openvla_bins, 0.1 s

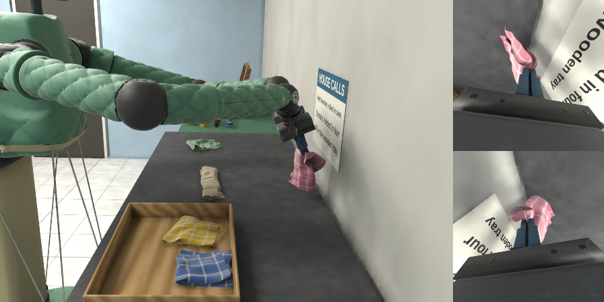R 258 -2 1353, 38 78 49, -92 38 11, 3. L 260 -27 1429, 39 92 2, 92 -38 -12, 3. Base. Camera 1431, 2 -96 -29

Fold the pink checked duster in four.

114 138 131 128 128 128 9 114 138 131 128 128 128 9 128 128 128
